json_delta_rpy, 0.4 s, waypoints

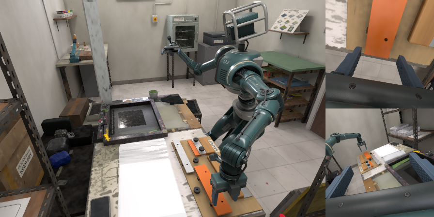R 466 -229 375, 7 100 -7, 100 -8 -5, 110. L 230 764 72, 0 0 -100, -96 -29 0, 69. Base. Camera 406 1254 701, 7 -88 -47, -100 -7 -2

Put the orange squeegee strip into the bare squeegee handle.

{"right": {"position": {"x": 0.3, "y": 0.3, "z": -0.1}}, "left": {"position": {"x": 3.6, "y": 0.7, "z": -37.4}, "rotation": {"roll": 0.1, "pitch": 0.0, "yaw": 0.1}}, "base": {"forward": -0.1, "left": -0.1, "turn_left": 0.0}}
